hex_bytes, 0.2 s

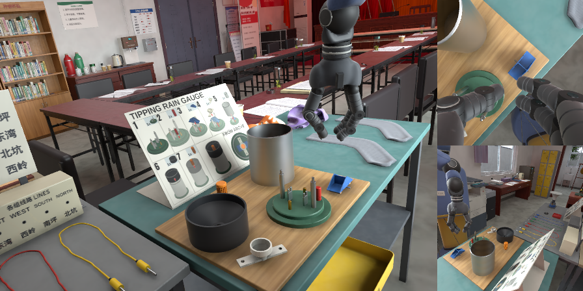R 245 266 733, -2 99 12, 99 3 -10, 17, tips 0 -20 177, 15 19 178, -15 19 178. Camera 456, -4 35 94, 99 12 0

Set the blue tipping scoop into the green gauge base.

80D8198FF7B7808ABAE2A800800800800800800800800800
